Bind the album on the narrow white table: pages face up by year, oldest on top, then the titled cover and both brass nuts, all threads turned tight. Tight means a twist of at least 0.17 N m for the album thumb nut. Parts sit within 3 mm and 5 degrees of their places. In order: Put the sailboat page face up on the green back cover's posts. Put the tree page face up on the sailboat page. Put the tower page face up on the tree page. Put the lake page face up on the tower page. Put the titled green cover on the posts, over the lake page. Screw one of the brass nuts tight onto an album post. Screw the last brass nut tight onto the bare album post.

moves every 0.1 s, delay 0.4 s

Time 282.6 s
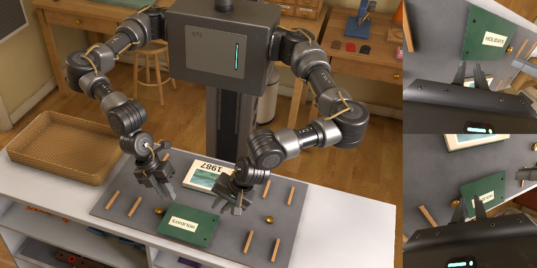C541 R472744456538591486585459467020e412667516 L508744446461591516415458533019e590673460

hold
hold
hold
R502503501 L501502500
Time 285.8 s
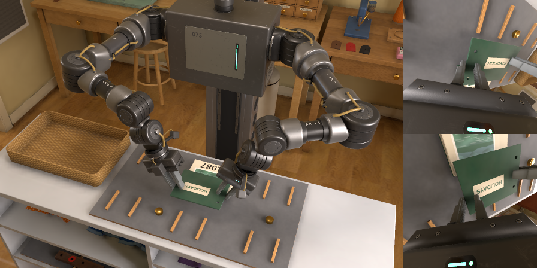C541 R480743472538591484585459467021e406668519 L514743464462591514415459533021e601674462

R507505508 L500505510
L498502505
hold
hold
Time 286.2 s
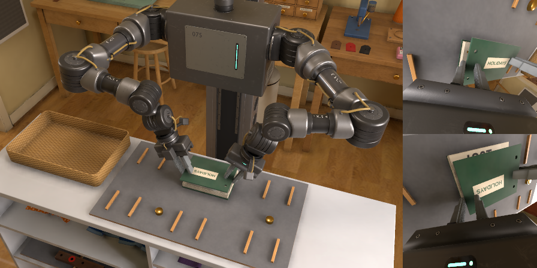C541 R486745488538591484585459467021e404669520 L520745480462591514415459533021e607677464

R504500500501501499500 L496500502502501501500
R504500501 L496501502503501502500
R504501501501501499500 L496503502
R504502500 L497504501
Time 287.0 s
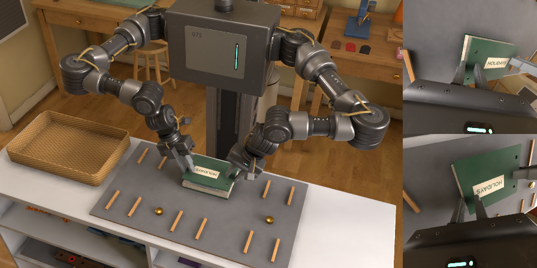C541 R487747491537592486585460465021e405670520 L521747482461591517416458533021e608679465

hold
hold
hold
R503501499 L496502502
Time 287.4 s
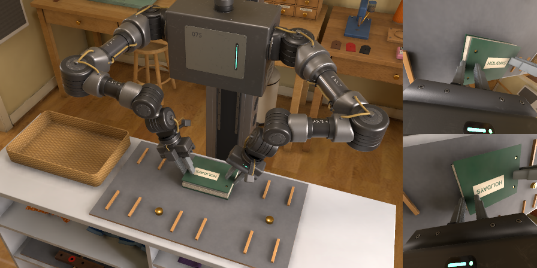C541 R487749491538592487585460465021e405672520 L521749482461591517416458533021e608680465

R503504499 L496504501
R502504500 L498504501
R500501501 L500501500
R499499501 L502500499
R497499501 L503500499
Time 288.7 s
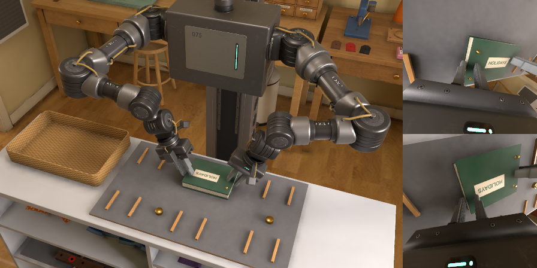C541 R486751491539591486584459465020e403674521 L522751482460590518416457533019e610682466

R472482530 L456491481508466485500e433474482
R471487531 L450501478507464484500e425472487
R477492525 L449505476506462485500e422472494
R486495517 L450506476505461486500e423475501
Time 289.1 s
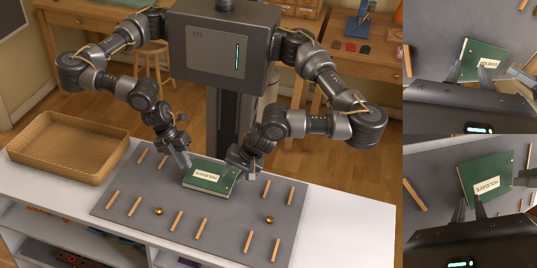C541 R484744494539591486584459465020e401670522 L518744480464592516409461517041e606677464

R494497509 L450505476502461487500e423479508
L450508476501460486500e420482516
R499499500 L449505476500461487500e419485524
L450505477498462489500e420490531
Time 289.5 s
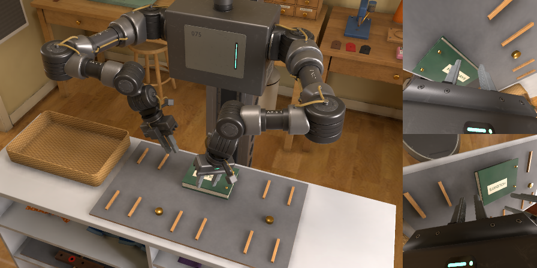C541 R473738506539591485584458465020e390665532 L498743471478597510408483465041e576667459

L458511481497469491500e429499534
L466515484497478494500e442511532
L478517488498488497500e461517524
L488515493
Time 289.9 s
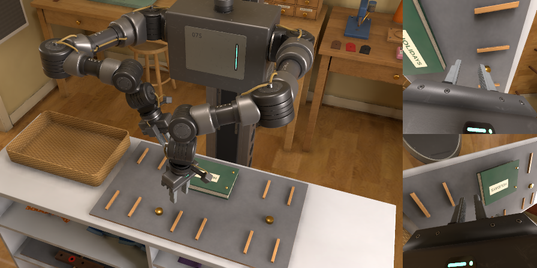C541 R472738507539591486584459465020e388665534 L477746461493600504439499421041e544659465

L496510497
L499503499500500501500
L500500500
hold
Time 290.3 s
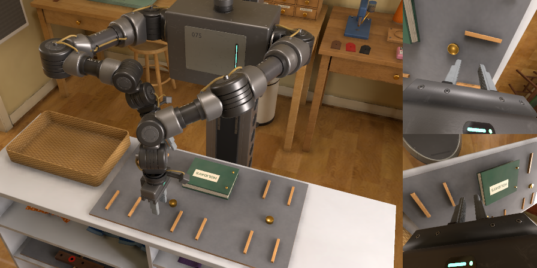C541 R472738507539591486584459465020e388665534 L464752456501600500463500407040e519662478

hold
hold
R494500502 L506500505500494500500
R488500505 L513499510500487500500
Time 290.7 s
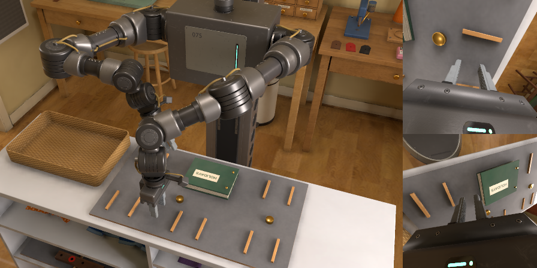C541 R473738507539591486584459465020e388665533 L464753455500600500463500407040e517664479

R486500506 L520498515500477500500
R487500505 L525497519500469500500e531494481
R492500503 L525498519500468500500e527491485
L522500516500473500500e522490489
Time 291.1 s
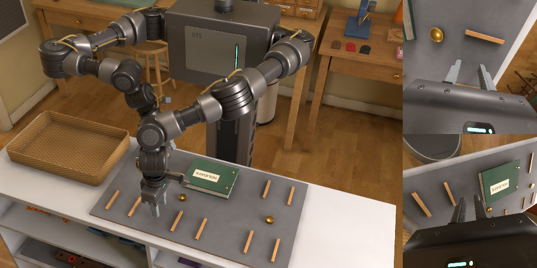C541 R471738508539591486584459465020e387665534 L465753457500600500468500405040e519664478

L516502512501482500500e516496492
L511503508501490500500
L506502505
hold
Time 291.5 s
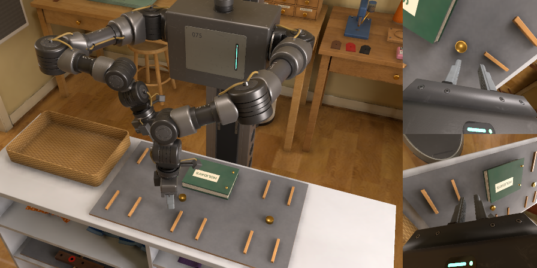C541 R467738510539591486584459465020e383665539 L475752464500600499508499400041e530661471

L500500500
hold
hold
hold
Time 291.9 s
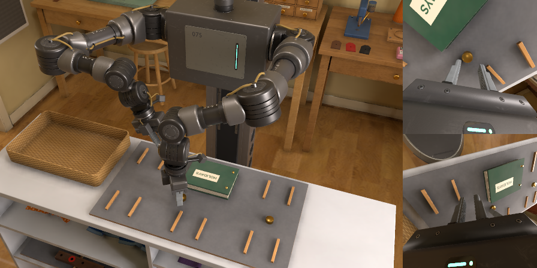C541 R467738509539591486584459465020e383665539 L479753467500600500521500402040e535661468

L502498502500494500500
L505497504500489500500
L507498505500485500500e506495498
L507500505500484500500e504493499
L506501505500486500500e504495499
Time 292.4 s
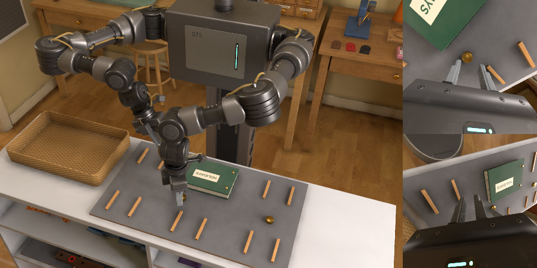C541 R467738509539591486584459465020e383665539 L479753467500600500520500402040e535661468

L505502504500490500500
L502502502500495500500
hold
hold
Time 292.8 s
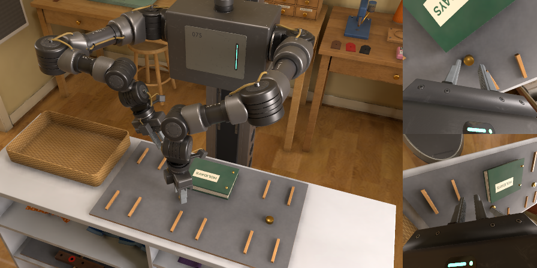C541 R467738509539591486584459465020e383665539 L481753468500600500539500408040e537659467

hold
L500503501
L500507502
L500508501
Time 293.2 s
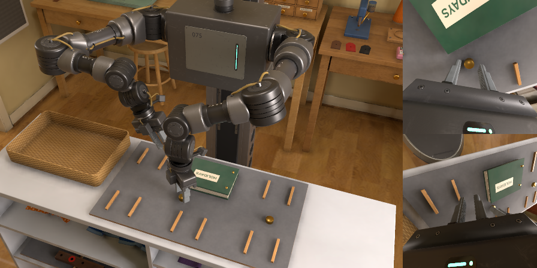C541 R467738509539591486584459465020e383665539 L482753469500600500547500412040e538659467

L500507500
hold
hold
hold
L500500500500499500476
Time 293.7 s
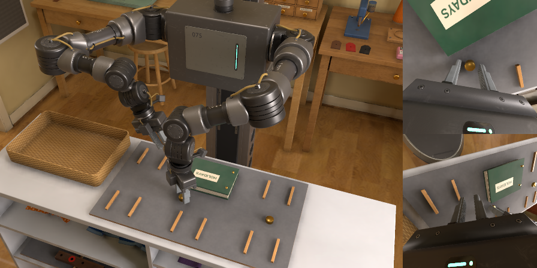C541 R467738509539591486584459465020e383665539 L482756470500600500547500412040e538661467

hold
hold
hold
hold
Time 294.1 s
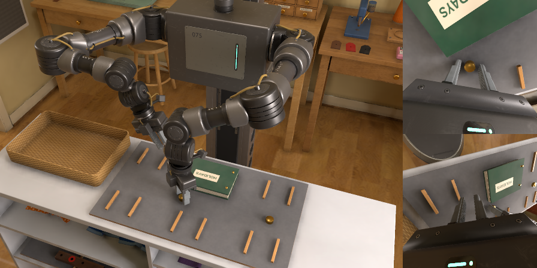C541 R467738510539591486584459465020e383665539 L482756470500600500547500412040e538662467

hold
L500500500500500500490
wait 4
L500489500
R501500500500501500500 L502477501
R506501497501506499500 L509465505500499500500
R513502493503513497500 L520462511500498500500e519463499
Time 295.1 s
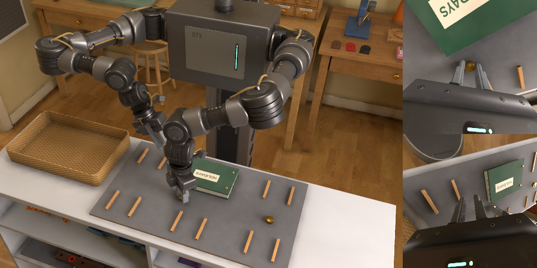C541 R467738510539591486584459465020e383665539 L482757470500600500548500412024e538662467

R519503489507526493500e510505489 L535470518500497500500e530465496
R521503487510537490500e511507488 L547486524501497499500e538480492
R523504486512544487500e512512488 L553496527501497499500e541493490
R524504484513545485500e513515488 L553499527501497499500e540498491
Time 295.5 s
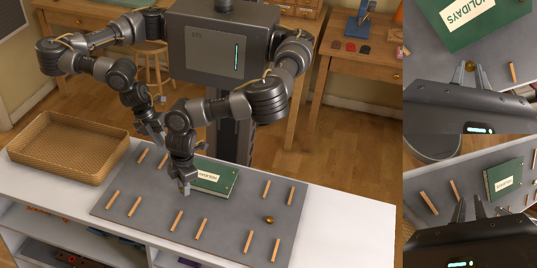C541 R468739509539591485582458460020e383666538 L484746471499600500548500412024e540657467

R524504485514545483500e513516488 L551500526501497500500e537498494
R524504485514545482500e514515488 L547500525501497500500
R524504486515545481500e514519489 L537500519
R524505486516544479500e514521491 L526501513500499499500
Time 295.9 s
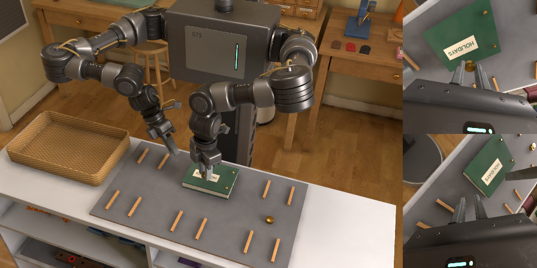C541 R477740503542587476543457420020e388669533 L503741480500600499552500415024e554647464

R521505486515541479500e511521493 L513501506
R518510488514536480500e510523495
R513513491509525485500 L500499501
R507516496504512493500
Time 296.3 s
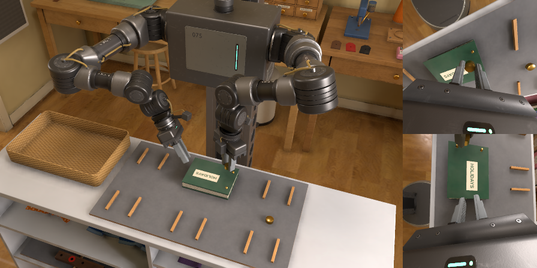C541 R487742497546582465476474406020e394676528 L520740489499600500555500416024e568646462

R503514499
R501510500
R499506500
R499503500
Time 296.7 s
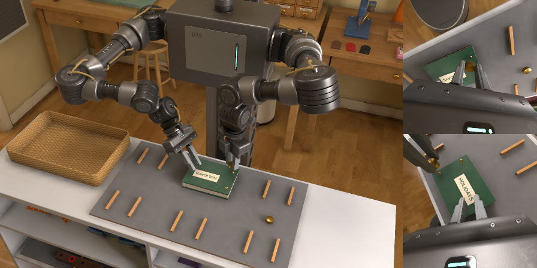C541 R494746492548577458435499424020e398685526 L522741490500600500555500416024e569646462

hold
hold
L502507501
L505514503
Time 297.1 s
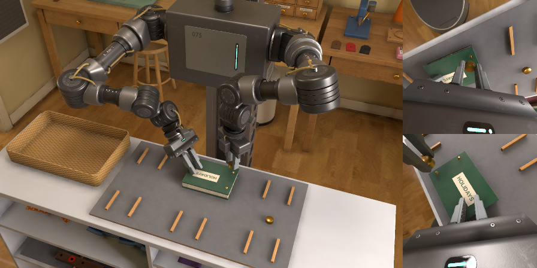C541 R494749492548576457434500425020e398689527 L522741490500600500555500416024e569646462

L505517503
L503514501
L501511500
L500507499
hold
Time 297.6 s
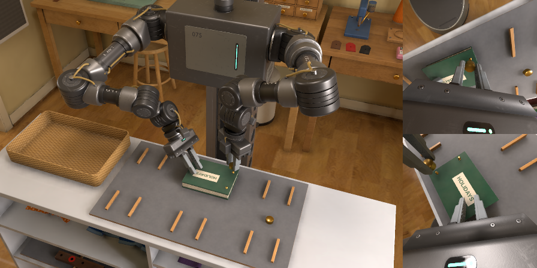C541 R494749492548576457434500425020e398690527 L523743491500600500555500416024e569648461

L499502499
hold
hold
hold
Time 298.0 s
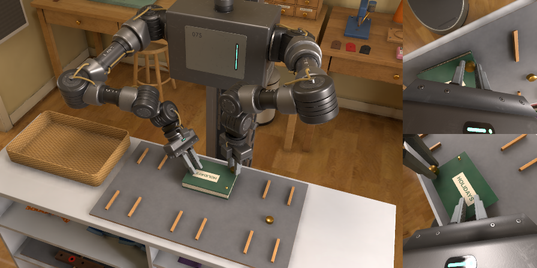C541 R494749492548576457434500425020e398690527 L524748491500600500555500416024e569652460

L499501499
hold
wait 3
L500500500500524500500
L500501500500549500500
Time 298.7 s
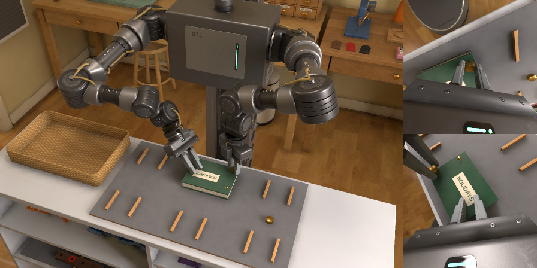C541 R494749492548576457434500425020e398690527 L524748491500600500555500416024e569652460

L500501500500562500500e500500500
L500501499500561500500
L500500500500561500500
L500500500500562500500e499498500
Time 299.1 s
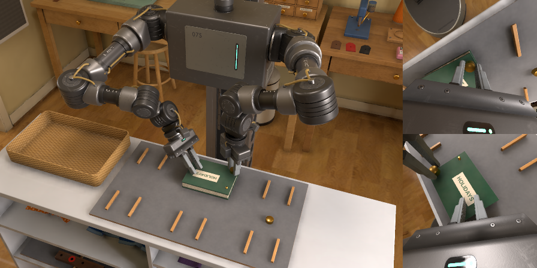C541 R494749492548576457434500425020e398690527 L524748491500600500535500407024e569653460

L500500500500563500500
L500500500500563500500
L500500500500562500500
L500500500500562500500
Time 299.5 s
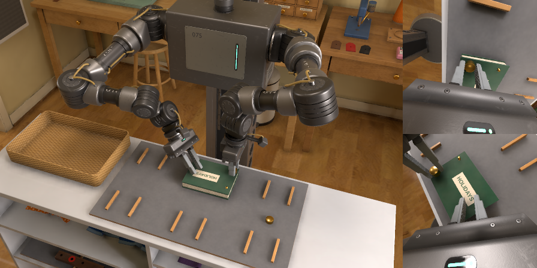C541 R494749492548576457434500425020e398690527 L524749491500600500452500413024e569654460

L500500500500563500500e500498500
L500500500500562500500
L500500500500562500500
L500500500500563500500
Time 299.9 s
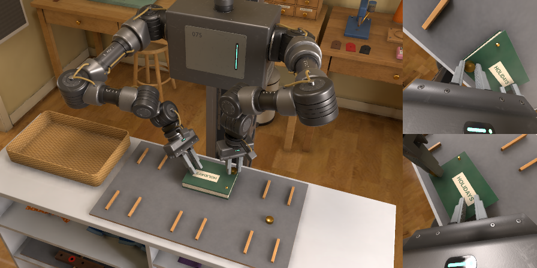C541 R494749492548576457434500425020e398690527 L524749491500600500401500483024e569654460

L500500500500563500500e500498500
L500500500500562500500
L500500500500563500500
L501500500500563500500e501499500
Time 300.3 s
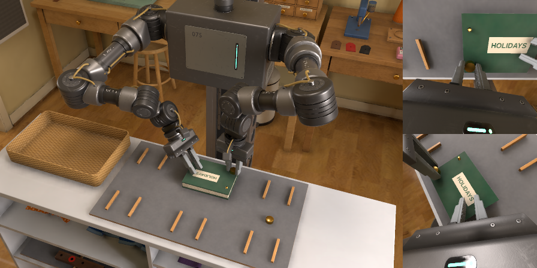C541 R494749492548576457434500425020e398690527 L524749491500600500424500565024e569654460

L501500500500563500500
L501500499500562500500
L501500499500563500500
L500500499500563500500e500498500
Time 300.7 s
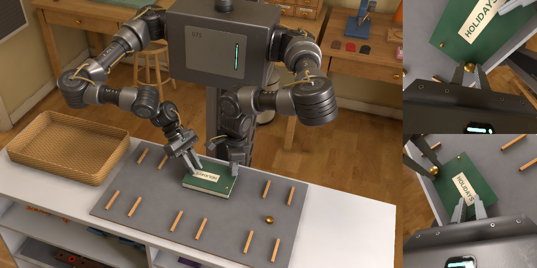C541 R494749492548576457434500425020e398690527 L524749491500600500502500600024e569654460

L500500499500562500500
L500500499500562500500
L500500499500563500500
L500500499500558500500e500498500
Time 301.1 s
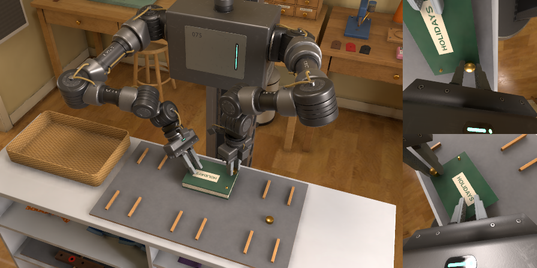C541 R494749492548576457434500425020e398690527 L524749491500600500579500562024e569654460

L500500499500537500500
L500500499500515500500
hold
hold
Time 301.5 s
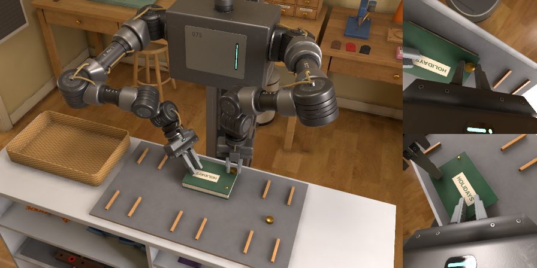C541 R494749492548576457434500425020e398690527 L524749491500600500598500478024e569654460

L500500499500475500510
L500500499500451500509
L500500499500438500500e499499501
L500500500500436500500
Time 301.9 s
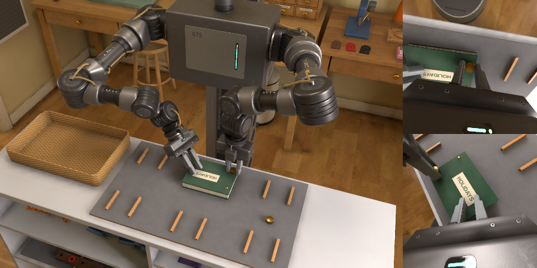C541 R494749492548576457434500425020e398690527 L524749491500600500590500457024e569654460

L500500501500437500500
L500500500500437500500
L500500500500437500500e500498500
L500500500500437500500
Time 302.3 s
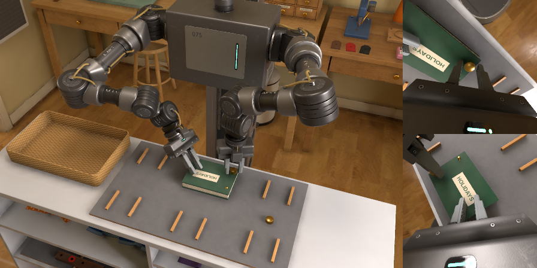C541 R494749492548576457434500425020e398690527 L524749491500600500598500521033e569654460

L499500500500437500500
L499500500500437500500
L500500499500438500500e500498500
L500500500500437500500
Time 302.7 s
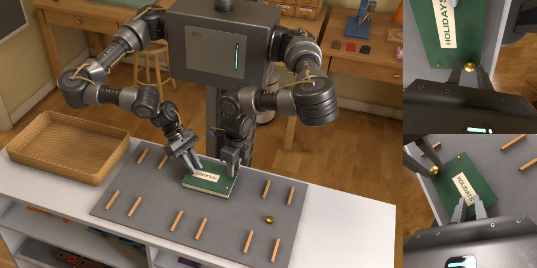C541 R494749492548576457434500425020e398690527 L524749491500600500545500589033e569654460

L500500500500437500500
L500501500500438500500
L500501499500437500500e500498500
L500500500500437500500
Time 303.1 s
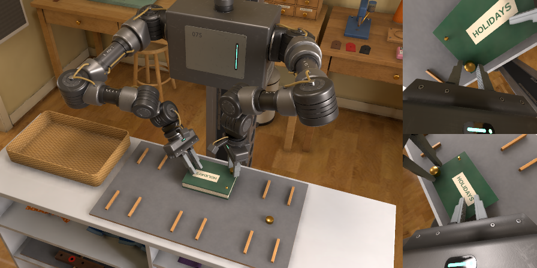C541 R494749492548576457434500425020e398690527 L524749491500600500459500591033e569654460

L500499500500437500500
L500500500500437500500
L500501499501437500500e500499501
L500500500501437500500
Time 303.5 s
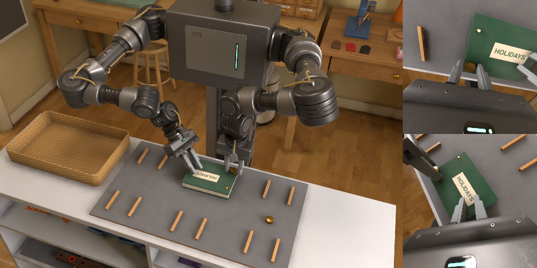C541 R494749492548576457434500425020e398690527 L524749491500600500403500526033e569654460

L500500500500438499500
L500500500500437499500
L499500499500437500500e500499500
L500500499500437500500
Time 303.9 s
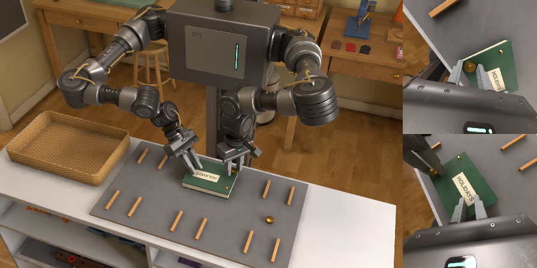C541 R494749492548576457434500425020e398690527 L524749491500600500419500441033e569654460

L500500500500437500500
L500500500500441500500
L500500500500461500500
hold
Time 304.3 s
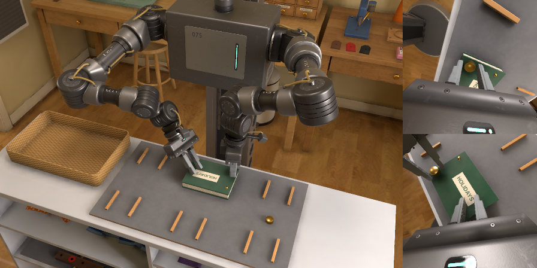C541 R494749492548576457434500425020e398690527 L524749491500600500495500400033e569654460

hold
L500500500500500500500
hold
hold
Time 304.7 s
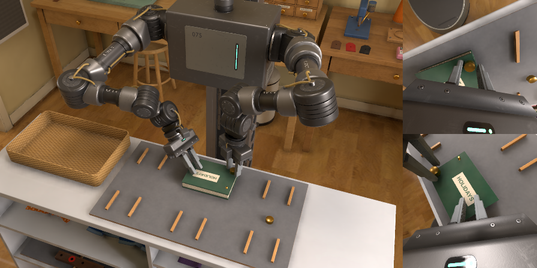C541 R494749492548576457434500425020e398690527 L524749491500600500558500419033e569654460

L500500500500525500484e498497501
L500500500500550500500
L500500499500562500500
L499501499500562500500e499500500
L499501500500563500500
L499501500500564500500
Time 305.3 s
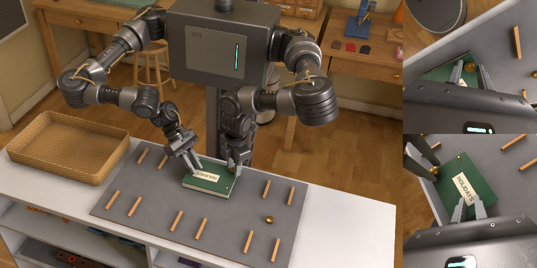C541 R494749492548576457434500425020e398690527 L524749491500600500539500408032e569654460

L499501500500563500500e499500500
L500501500500563500490
L500501500500562500500
L500501500500562500500e500500500
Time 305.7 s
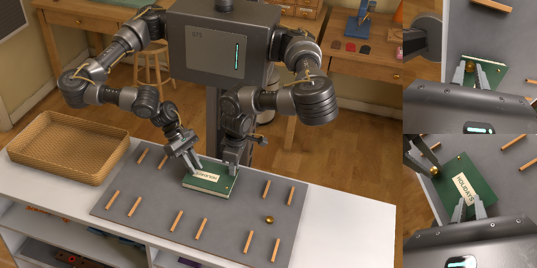C541 R494749492548576457434500425020e398690527 L524749491500600500454500411023e569653460

L500501500500563500500
L500501500500564500500
L500501500500563500500
L500501500500562500500e499499500
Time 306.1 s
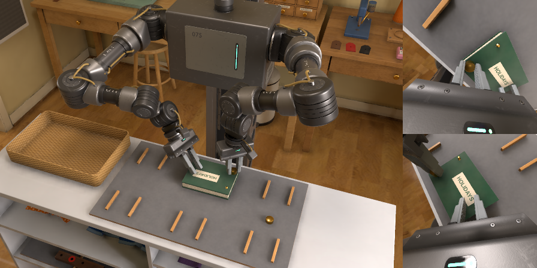C541 R494749492548576457434500425020e398690527 L524749491500600500402500480022e569654460

L500501500500563500500
L501501500500563500500
L501501500500562500500
L501501500500562500500e499499501
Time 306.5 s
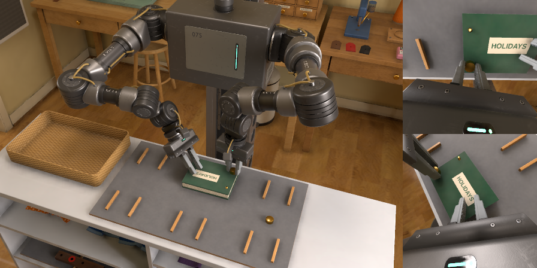C541 R494749492548576457434500425020e398690527 L524749491500600500423500564022e569654460

L501501500500563500500
L501501500500563500500
L501501499500563500500
L501501499500563500500e500499500
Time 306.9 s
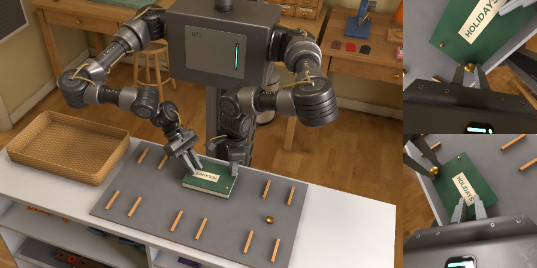C541 R494749492548576457434500425020e398690527 L524749491500600500501500600022e569654460

L501501499500564500500
L500501499500564500500
L500501499500563500500
L500501499500559500500e498498501
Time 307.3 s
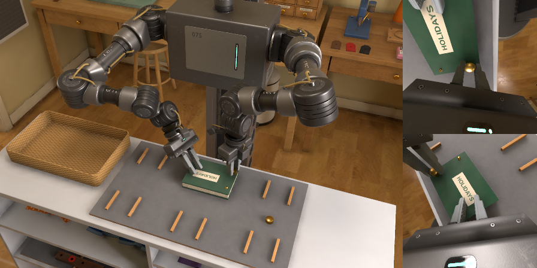C541 R494749492548576457434500425020e398690527 L524749491500600500578500563022e569654460

L500501499500538500500
hold
hold
hold
